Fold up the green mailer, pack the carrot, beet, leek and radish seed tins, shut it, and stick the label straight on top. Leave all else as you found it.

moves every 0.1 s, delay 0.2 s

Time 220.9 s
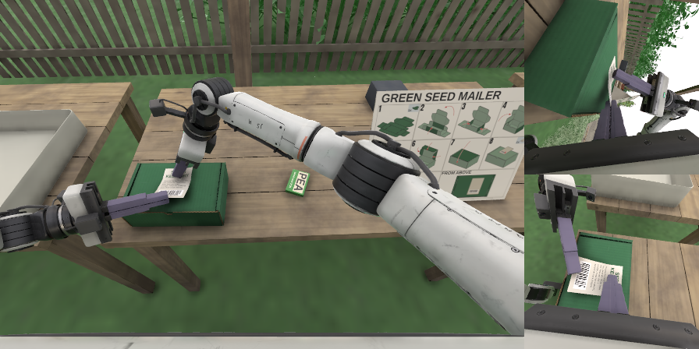C552 R446618339450586499498500600000e540560294 L447614319589519541499410543013e368546244 E500553

hold
L500501497
L500501491
L499501487
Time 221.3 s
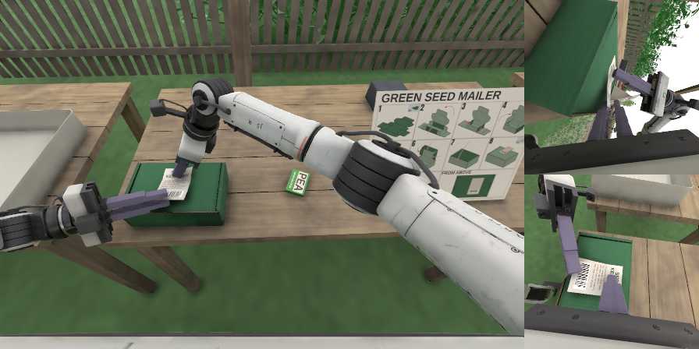C552 R446618339450586499498500600000e540560294 L447614319589519541500410543013e368546244 E500553

L499500486
L500494483
L500484478
L500476474
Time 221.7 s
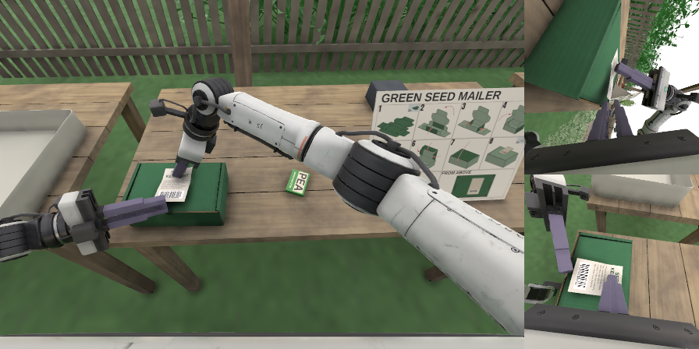C552 R446618339450586499498500600000e540560294 L447614313589519541500410543013e367544239 E500553

L500469473
L500474480
L500488491
hold
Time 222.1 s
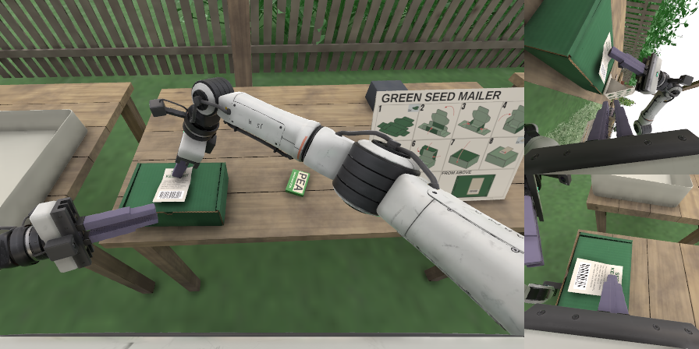C552 R446618339450586499498499600000e540560294 L447601301589520541500410543013e365536225 E500553

hold
hold
hold
L499501501
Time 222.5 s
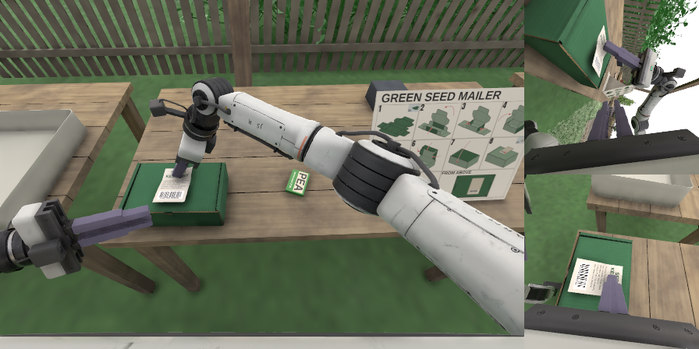C552 R446618339450586499498500600000e540560294 L447601300589519541500410543013e365535224 E500553

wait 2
R501496500500500499510
R501487496500500499526
R500484480
R501491464500501500530e522514501
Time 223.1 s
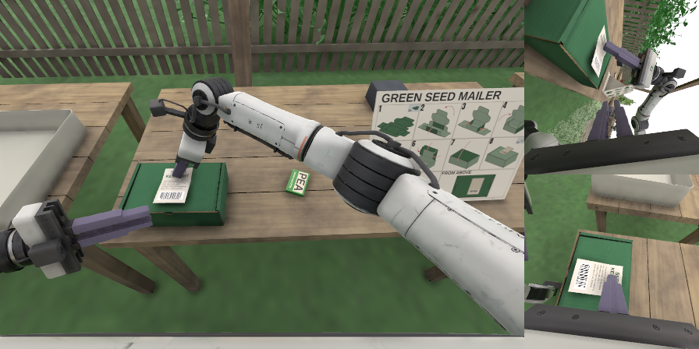C552 R447617339450587499498500600000e541559294 L447601300589519541499410544013e365535224 E500553

R501504468
R500512483
R499515493499499500500
R501513498
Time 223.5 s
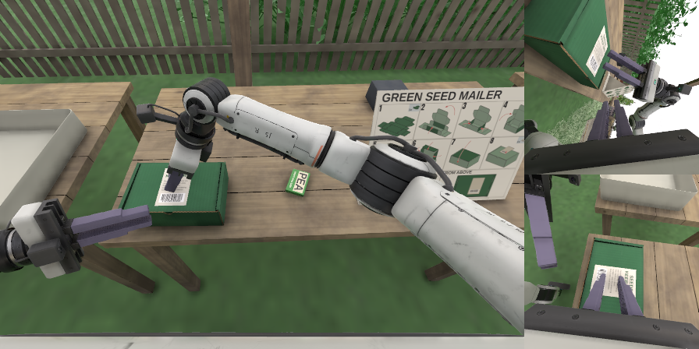C552 R447616327450587500499499600030e548565294 L447601300589519541499410544013e365535224 E500553

R506495500
R512476501
R514465501
R514466500
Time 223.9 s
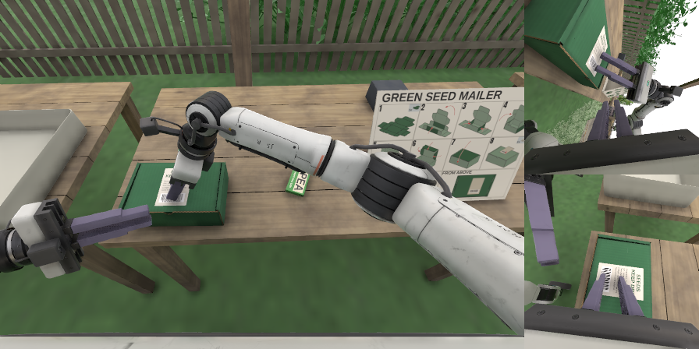C552 R449616326450587499498500600030e551564295 L447601300589519541499410544013e365535224 E500553

R508479500
hold
hold
hold
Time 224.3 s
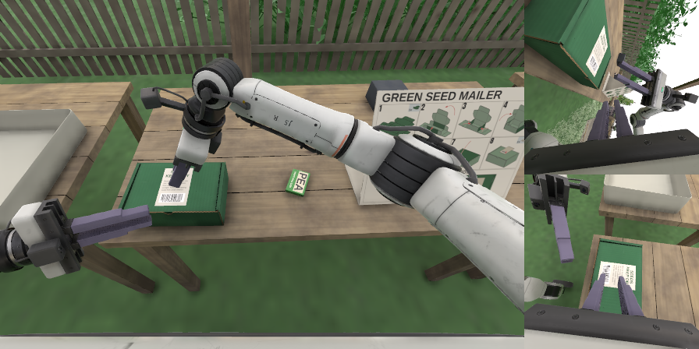C552 R453604326450587499498500600030e554560297 L447601300589519541499410544013e365535224 E500553

R511494489500500500510 L500488500500500500537
R522488478500500500520 L499478500
R527486474 L500483499
R524487476
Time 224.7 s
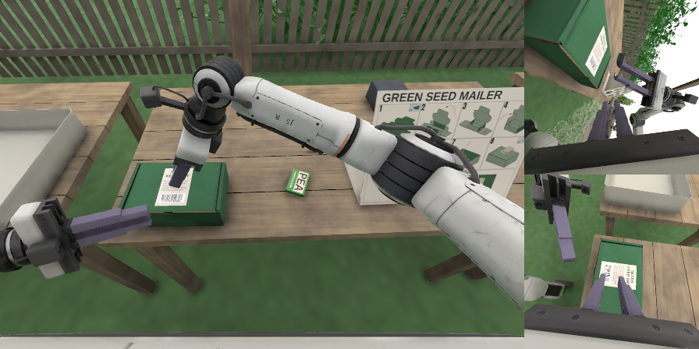C552 R458601321450587500498500600033e560561297 L447596300589519541499410544013e365533221 E500553

R514493485
R505498495
R501500499499500500500
hold
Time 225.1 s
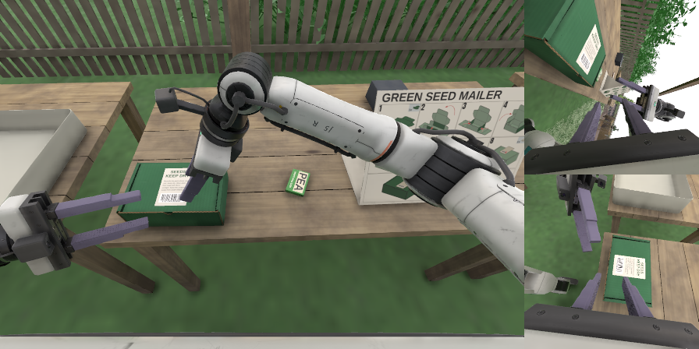C552 R464598315450587500498499600050e568562297 L447594300589519541500410544050e365533220 E500553

hold
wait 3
L501499500
hold
hold
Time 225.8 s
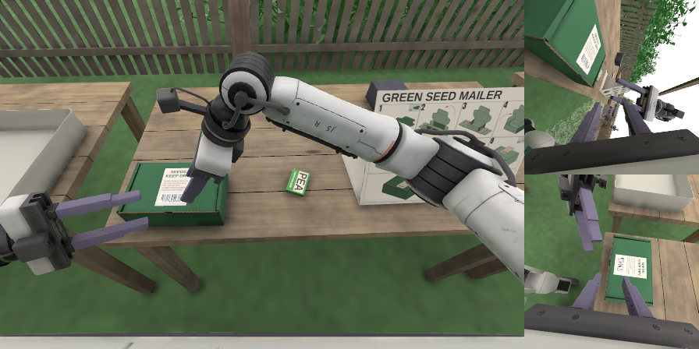C552 R465598315450587499498500600050e568562297 L447594300589519541499410544050e365533220 E500553

hold
hold
hold
hold
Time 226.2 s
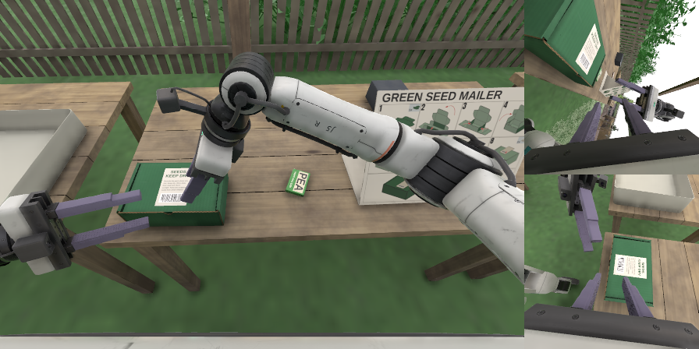C552 R465598315450587499498500600050e568562297 L447594300589519541499410544050e365533220 E500553

hold
hold
hold
hold
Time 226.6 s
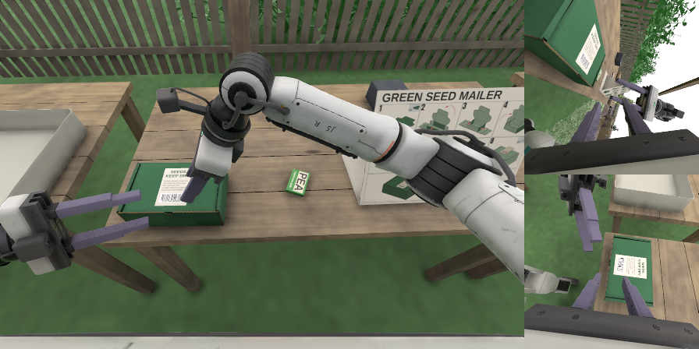C552 R465598315450587499498500600050e568562297 L447594300589519541499410544050e365533220 E500553

done
